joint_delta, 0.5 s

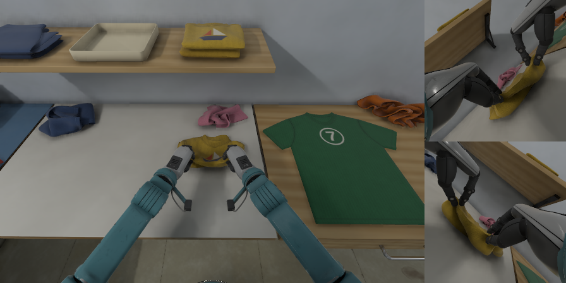R joints 8 10 -31 98 -19 -23 31, 517 -53 61, 57 22 -79, 74 27 61, 3, tips 16 34 126, 23 50 126, 4 54 127. L joints 7 11 -28 99 -16 -22 27, 517 69 60, 58 -21 -79, -74 26 -62, 0, tips 13 -35 125, 18 -50 125, 5 -51 126. Torso joints 352. Base. Head 0 50. Camera 130 0 604, 65 0 -76, 0 -100 0

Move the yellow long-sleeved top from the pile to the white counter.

R431482522505453548499497t502525491i496487494m500490495 L432482521504459549496499t504477491i502516493m500508495 B500500500 E500499
